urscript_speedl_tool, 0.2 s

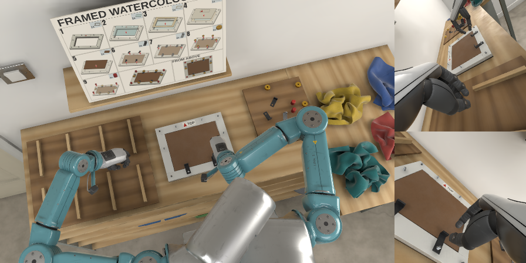R 66 1282 408, -1 100 8, -19 -8 98, 6, tips 15 32 124, 15 62 125, 6 44 71. L -269 1250 351, 0 100 0, -81 0 -58, 6, tips 15 -37 125, 24 -57 125, 6 -57 126. Base. Camera 2159, 0 93 36, 100 0 0

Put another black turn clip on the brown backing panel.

speedl(in_tool([-0.198, 0.085, -0.004, 0.06, 0.03, -0.23]), a=5) # right
rq_move(240) # right
set_thumb([0.000, 0.000, 0.000]) # right
set_index([0.000, 0.000, 0.000]) # right
set_middle([0.000, -0.001, 0.006]) # right
speedl(in_tool([0.000, 0.000, 0.000, 0.00, 0.00, 0.00]), a=5) # left
rq_move(241) # left
set_thumb([0.000, 0.000, 0.000]) # left
set_index([0.000, 0.000, 0.000]) # left
set_middle([0.000, 0.000, 0.000]) # left
set_base([0.000, 0.000, 0.00])
